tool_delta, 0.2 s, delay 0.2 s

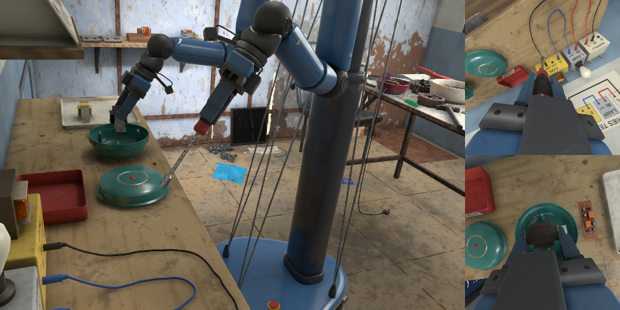R -299 417 1171, -49 85 -19, -36 1 93, 60. L -22 267 768, -49 79 -37, -11 -47 -88, 33. Base. Camera 1350, 3 41 91, 100 -8 0

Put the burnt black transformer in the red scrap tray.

R501498498500500500490 L501501501500500500467 B528569499
